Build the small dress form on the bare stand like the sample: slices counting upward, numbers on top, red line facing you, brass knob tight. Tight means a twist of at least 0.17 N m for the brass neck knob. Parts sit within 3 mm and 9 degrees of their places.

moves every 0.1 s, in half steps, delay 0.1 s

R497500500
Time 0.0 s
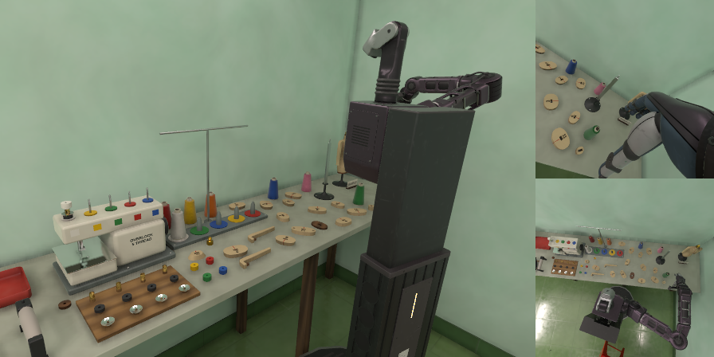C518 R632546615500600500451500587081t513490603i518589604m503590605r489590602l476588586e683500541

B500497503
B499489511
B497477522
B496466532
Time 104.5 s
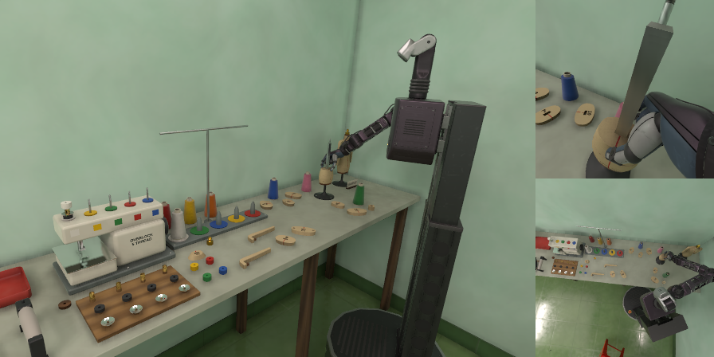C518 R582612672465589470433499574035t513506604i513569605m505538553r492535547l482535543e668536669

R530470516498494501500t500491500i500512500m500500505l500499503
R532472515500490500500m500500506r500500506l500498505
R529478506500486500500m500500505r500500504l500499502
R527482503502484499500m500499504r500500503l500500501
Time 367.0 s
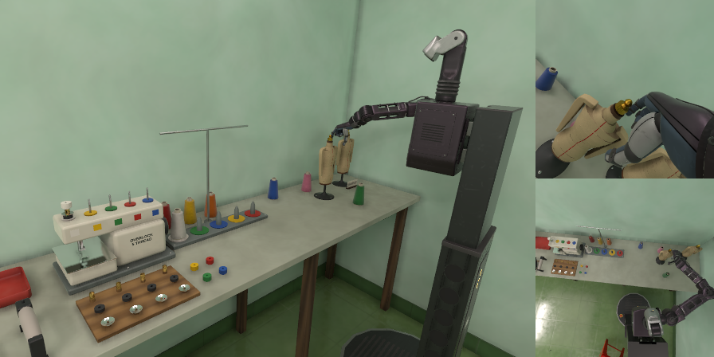C518 R592575666489598519428479566040t512505605i510579605m506536562r492534555l482533550e680527633

R451500487i503497500
R459502514
R481502536i501507500
R509500540i500508500
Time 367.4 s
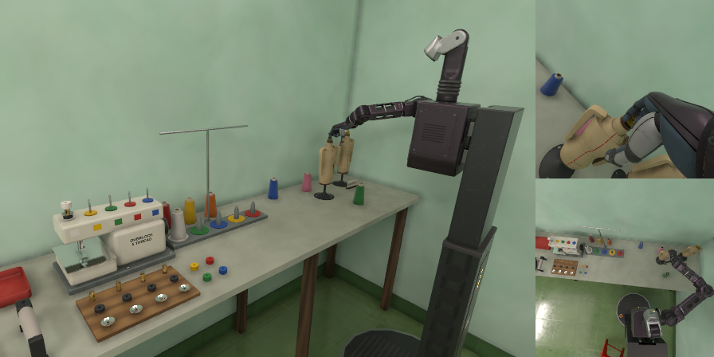C518 R586575662489597520428479566034t512505605i513567605m506536562r492534555l482533550e674527633

R535502533i499507500
R544506514i498503500
R541504486i498496500e534494494
R519498462i499493501e523494496
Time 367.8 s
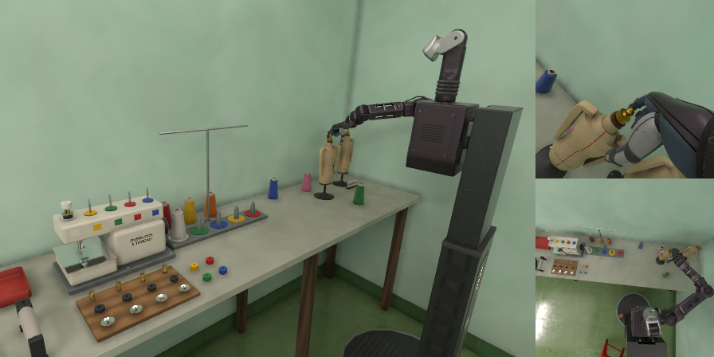C518 R589575668489598519428479566041t512505605i513581605m506536562r492534555l482533550e677527633

R490496453i500492501
R468498467i501494501
R453500488i503498500
R462500517
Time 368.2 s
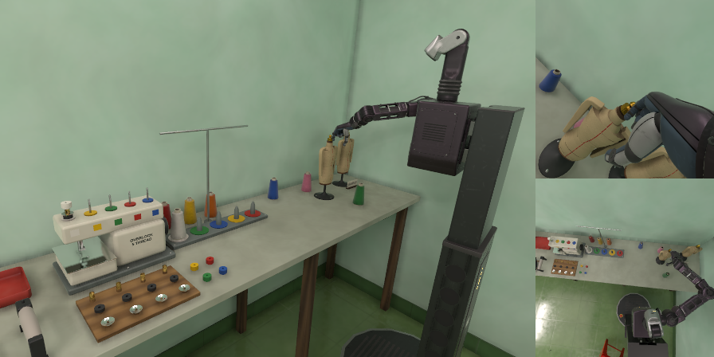C518 R590575662489597520428479566036t512505605i511570605m506536562r492534555l482533550e678527633

R482500537i501506500
R510500539i500507500
R535502531i498508500
R544506514i498504500
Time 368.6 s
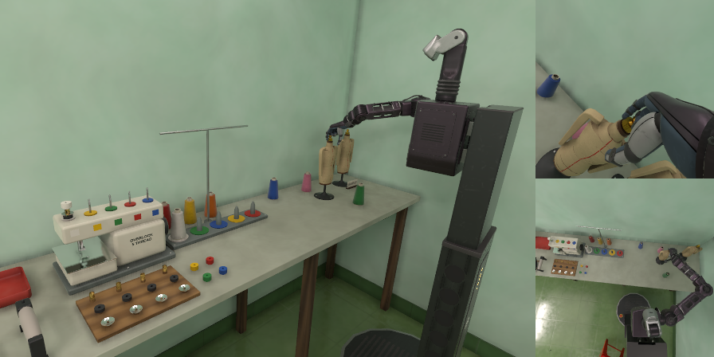C518 R585574666489597520427479565038t512505605i516575605m506536562r492534555l482533550e675527633

R541502486i496497500
R521498463i498493501
R493498453i500492501
R468498467i502494501
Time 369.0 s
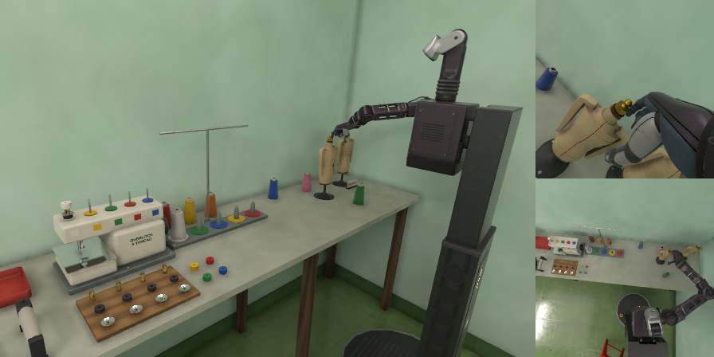C518 R592575666489597519428479566040t512505605i510578605m506536562r492534555l482533550e680527633

R451500487i503497500e460492506
R459502514
R481500536i501507500
R509502540i500510500
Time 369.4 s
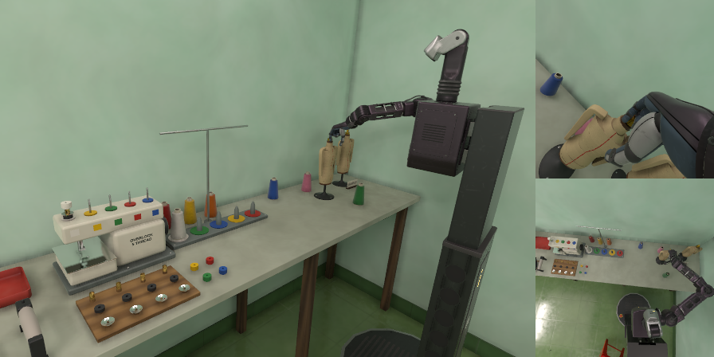C518 R586575662489597520428479566032t512505605i513564605m506536562r492534555l482533550e674526633

R533502535i499511500
R546504516i499507499
R542502487
R519498462i498494500
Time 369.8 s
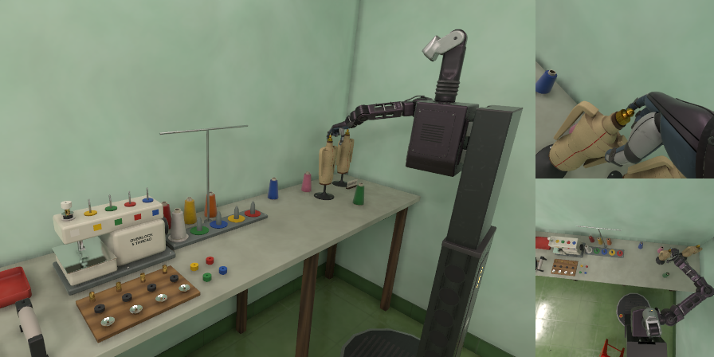C518 R589575668489598519427479566041t512505605i514581604m506536562r492534555l482533550e677527633

R492496451i498492501
R468496464i500492501
R451498484i503494501
R455502510
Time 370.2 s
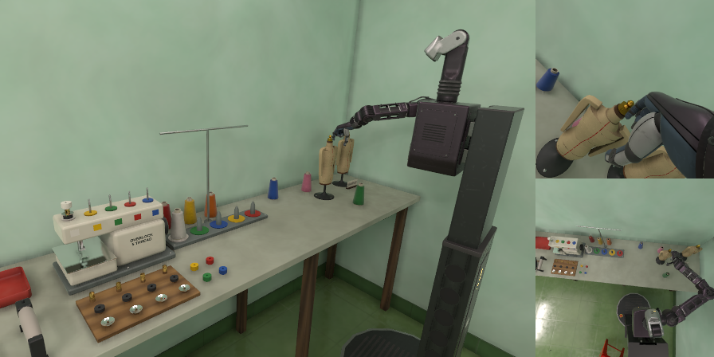C518 R591575663489597520429478567036t512505605i511570605m506536562r492534555l482533550e679527633

R478504535i502506501
R497502542i500509501
R501498534i499510500e490492501
R500498521i498506499
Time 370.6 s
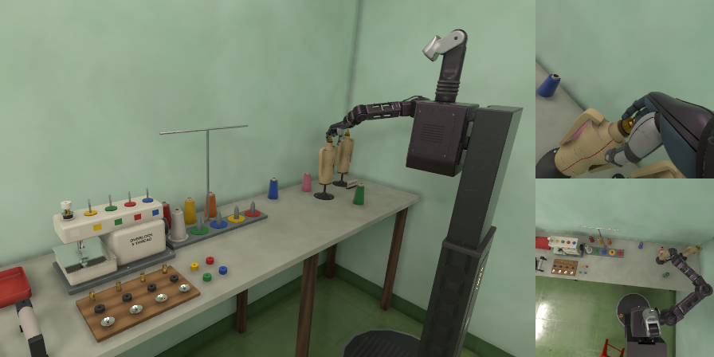C518 R584575665489597520427479565036t512505605i515571606m506536562r492534555l482533550e673527634

Ri499502499
Ri499499500
Ri500498500
Ri500498500
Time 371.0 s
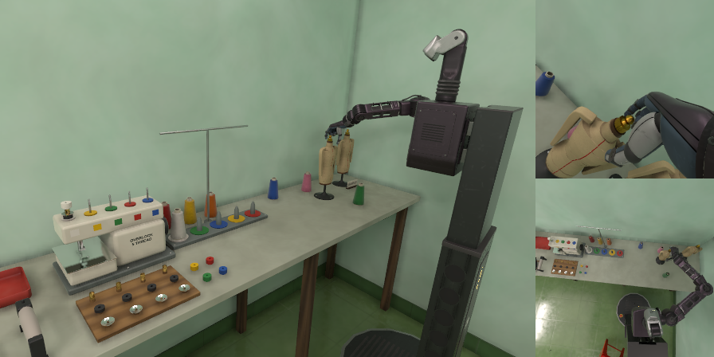C518 R584575669489598519428479566038t512505605i513576605m506536562r492534555l482533550e672526634

hold
hold
hold
R500498497
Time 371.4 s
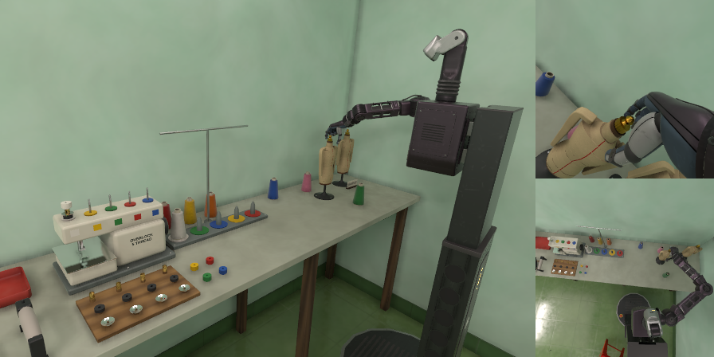C518 R584575669489598519428479566037t512505605i513574605m506536562r492534555l482533550e672526634

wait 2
R509500498
R516502497
R527502495
R533500492
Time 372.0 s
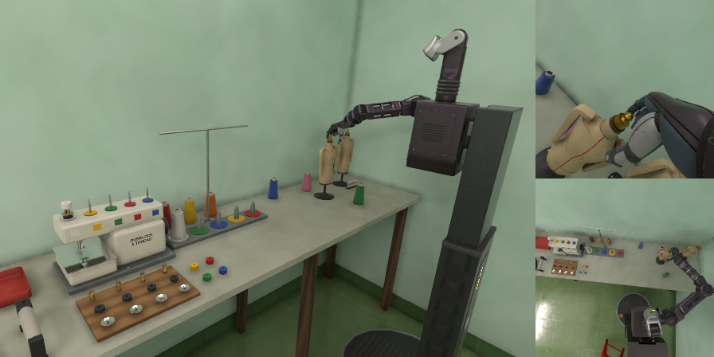C518 R586575669489598519428479566038t512505605i513574605m506536562r492534555l482533550e674526634

R532500479
R522498465i500496501
R501498456i501495501
R478498460
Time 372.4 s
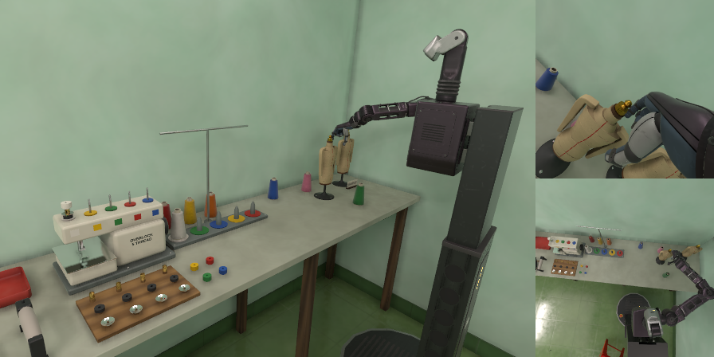C518 R592575665489597520428479566038t512505605i511575605m506536562r492534555l482533550e680527633

R460498479i503498500
R456500501i503501500
R471500525i502504500
R495502539i500508500
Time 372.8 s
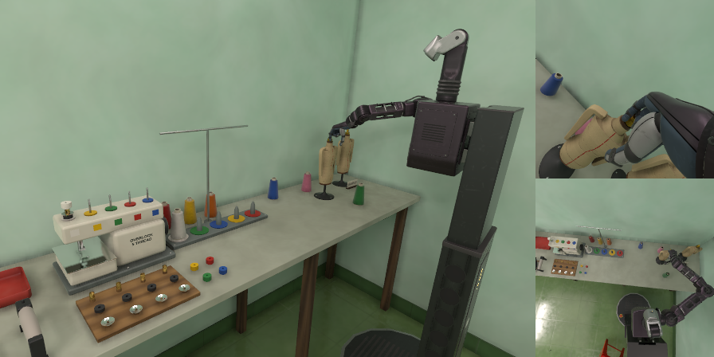C518 R586575662489597520428479566034t512505605i514567605m506536562r492534555l482533550e675527633

R520500535i499509500
R540500524i497507500
R543500497i497500500e537498494
R532498469i498495500e527494495
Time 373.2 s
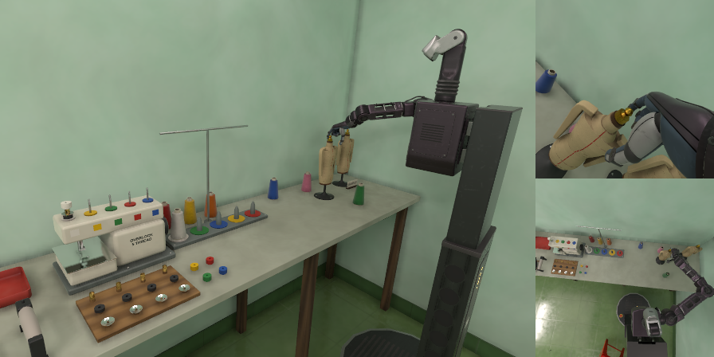C518 R589575668489598519428479566041t512505605i514581605m506536562r492534555l482533550e676527633

R503496455i499493500
R477498459i500494500
R457500479i502497501
R454500503
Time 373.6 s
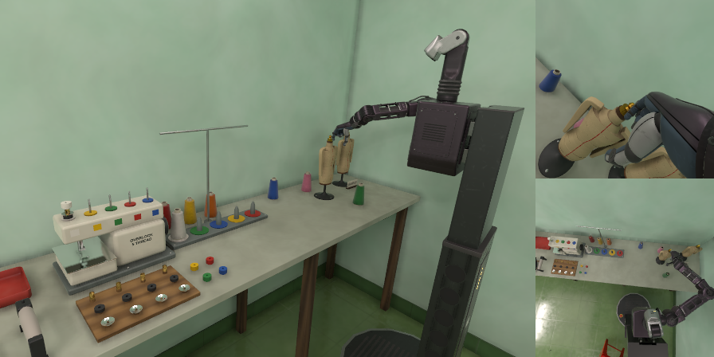C518 R590575662489597520428479566036t512505605i511571605m506536562r492534555l482533550e679526633

R471500528i501504500
R492500542i500507500
R500498537i499509500
R501496528i498511500
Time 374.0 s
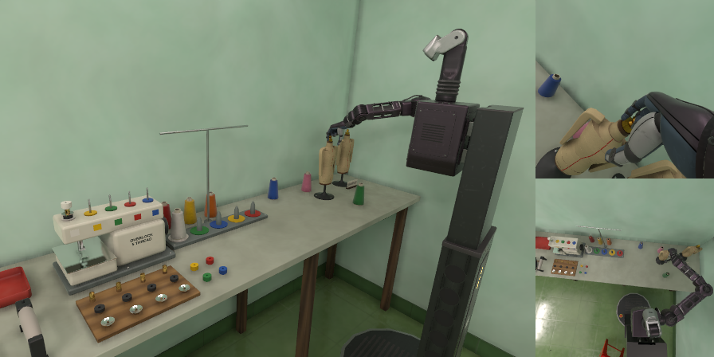C518 R584575665489598519427479565034t512505605i516567606m506536562r492534555l482533550e673526634

R499496517i497506499
R497496503i498500499
Ri499498500
Ri500497500
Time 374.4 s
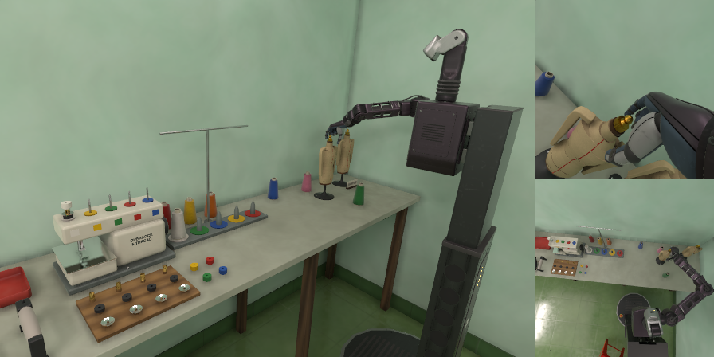C518 R585574669489598519428479566038t512505605i512576605m506536562r492534555l482533550e672526634

hold
hold
R503498497502486496500t500503500i500495500
R502498496502470493500i500494500
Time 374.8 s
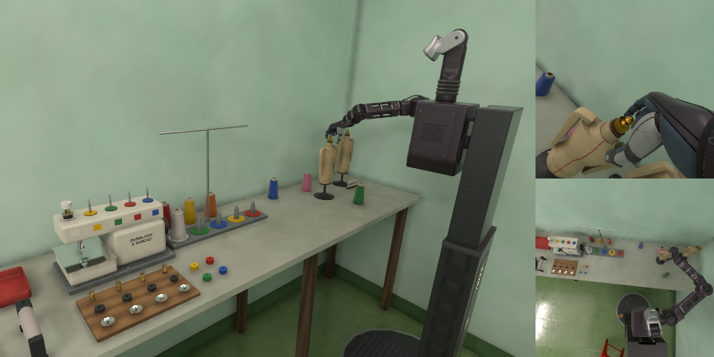C518 R585574668490598519426480564036t513506605i513573605m506536562r492534555l482533550e673526634

R502498499505456490500t500503500i500494500
R500498503506448489500t500503500i500499500
R498496504509440489500t500503500
R495496504512432489500t500503500i500501500
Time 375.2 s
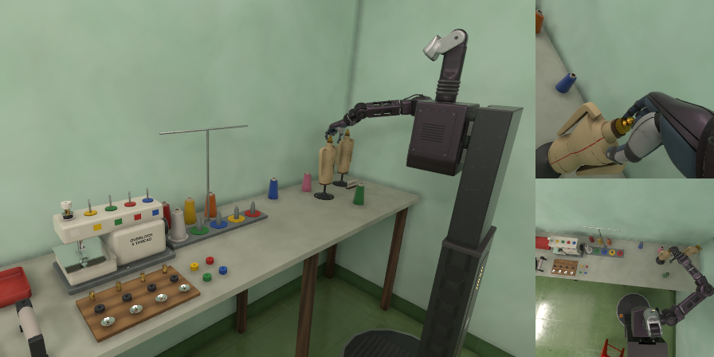C518 R585574669490598519410483539031t512509605i512570605m506536562r492534555l482533550e674525633

R494496502515426490500t500504500
R494498502518422490500t500504500
R494496500519420494500t500504500
R495496497519420497500t500504500
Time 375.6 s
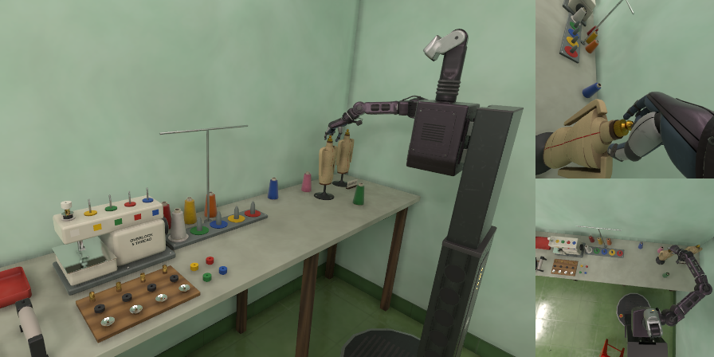C518 R583574671485596524402489482027t513514605i512570605m506536562r492534555l482533550e670529634

R496498493518422500500t500504500e460516503
R496498493518426500500t500504500
R499496496517432501500t500504500
R502498496515438502500t500504500
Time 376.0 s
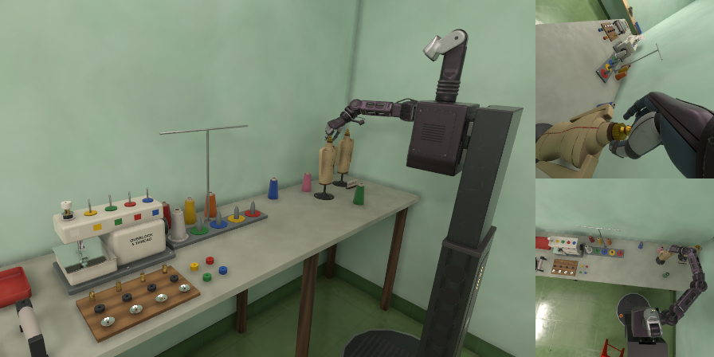C518 R583573670472593524424494435022t513518605i512570605m506536562r492534555l482533550e661532634

R503498497512448505500t500504500
R503498497510460505500t500504500
R502498496507476502500t500504500
R500498497503496500500t500502499i501497500
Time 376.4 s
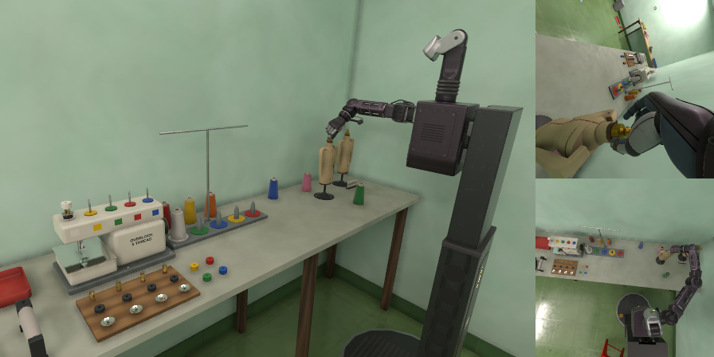C518 R583573670463591521445497417019t513522605i512570605m506536562r492534555l482533550e654533633

R497498497502532499500t500506498i501492500m500500499r500500499l500500499
R498498494502564499500t501511497i501488499m500500497r500500497l500500498e582488508
R498498491502582499500t501512497i501488499l501500498
R496496490500586500500t501513496i501489498m500500497l501500498
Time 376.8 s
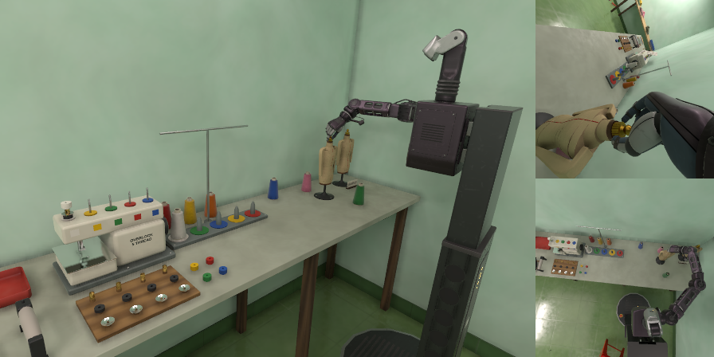C518 R583573671472591531425499434011t513525604i513561605m506536560r492534553l482533549e661532634

R492496488500582503500t501512497m500500497r500500498l501500498
R492498491500578503500t502513497i500492498r500500498e519458497
R492498494501578502500m500500497r500500498l500500498e496462498
R490498498501578502500t504513496r500500498l500500498e480470499
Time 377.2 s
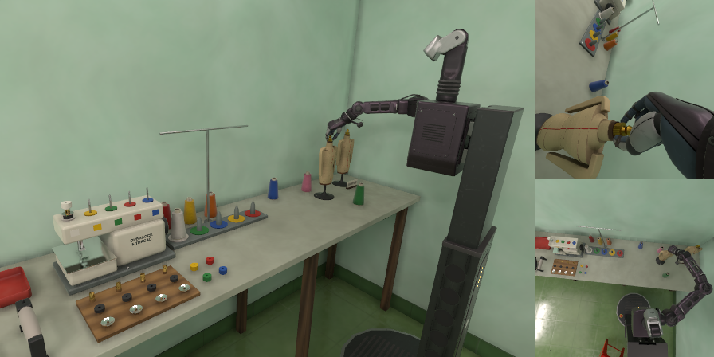C518 R583574670495591542400499491008t510527604i514559604m506536557r492534551l483533546e669524634

R489496499501580502500m500500497r500500498
R490496498501584502500t506513496r500500498l500501498
R492496499503586500500
R491496502503588500500m500501499r500501499
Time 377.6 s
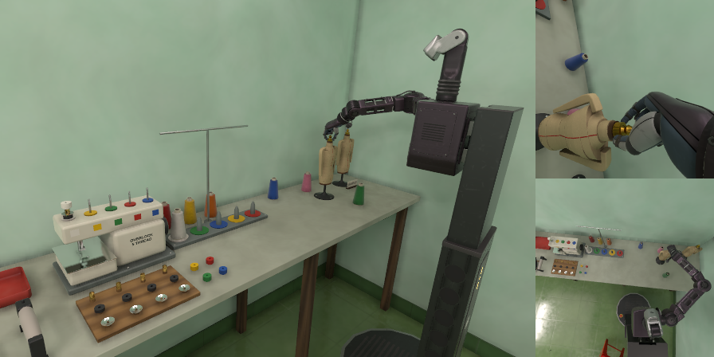C518 R582573670515591539408498539008t512526604i513559604m506536554r492534549l482534544e664521634

R493498504503588500500e414486487
R493498501502588499500e402466477
R493496498502566499500m500501499r499501499l500501499e421466476
R493494498503534500500t506514496
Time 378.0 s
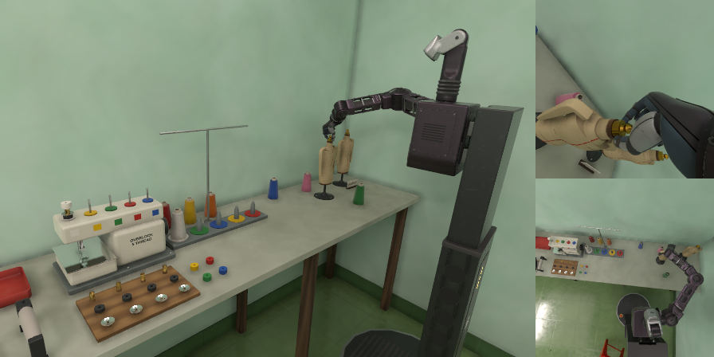C518 R582574670534591525444498583009t511527604i513559604m506537553r492535548l482534544e648519631

hold
R500496500
R499496498500502500500r500501500
hold
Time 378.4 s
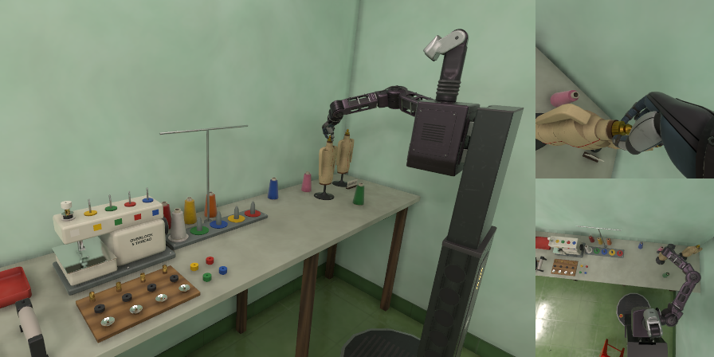C518 R582573670536591523451497587009t512527604i513559604m506538552r491536547l482535543e643516630

hold
Rt503510497i500495499
R497496500500498500500t501503499i500499500e500490497
R497498497503486495500t500499500i500501500e504490499
R497498497508474488500t500497500i500503500
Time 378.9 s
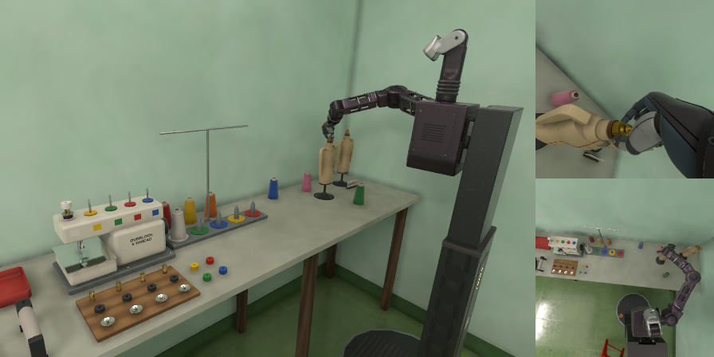C518 R582573670535591522451498587011t512525604i513559604m506538552r491536547l482535543e643516630

R499498496512462484500t501494500i500506500r500499500
R502498493515452484500t501489500i500506501m500499504r500500501l500499501
R503500492518444484500i500502501m500498506r500497503l500498504e538488507
R505500490521438482500t500495500m500499507r500498506l500499503e546500510
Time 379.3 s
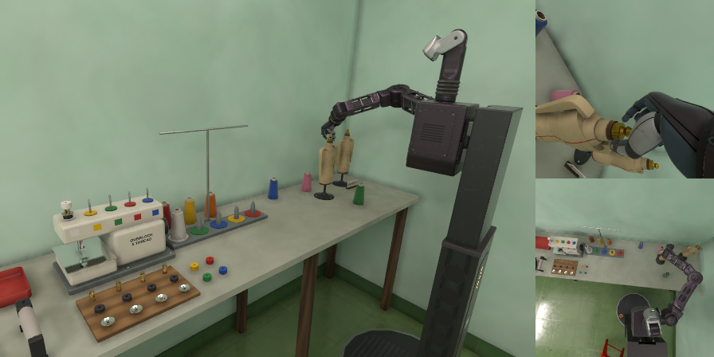C518 R582573670536584541428497569022t512517605i513565605m506537555r491536548l482535543e646515630

R505502490525434483500t500499500m500500505r500499503l500500504e557516514
R505502490528428486500m500500504r500500502l501499503e571526514
R506502492532424491500i499500500r500500502l501499503
R509502492534422494500l501499502
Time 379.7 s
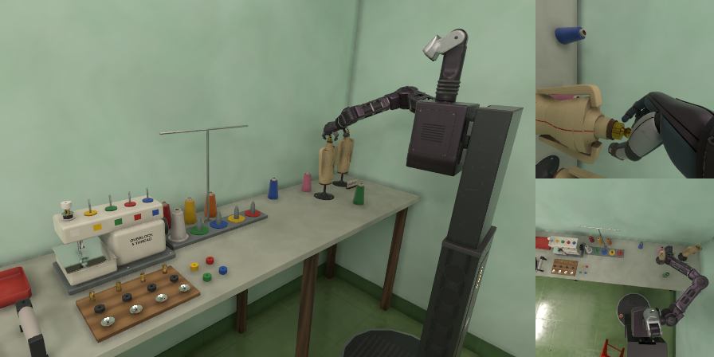C518 R582573670518571568404498528024t512514605i513564605m506536561r492534552l482533548e657516632

R512504492536420498500r500500502e593542503
R512504495535420504500r500500502l500500501
R511502498533420511500
R510502499532422515500
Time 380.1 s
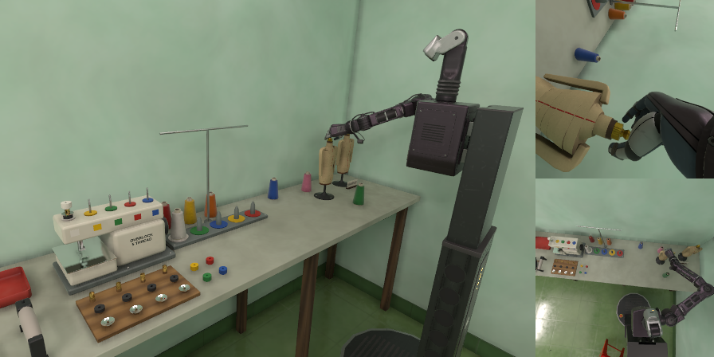C518 R582573669469549582406497466023t512514605i512564605m506536562r492534555l482533550e679526633

R510504502526432514500
R512506505522440513500
R511504506519446515500e518576487
R508504506517442520500
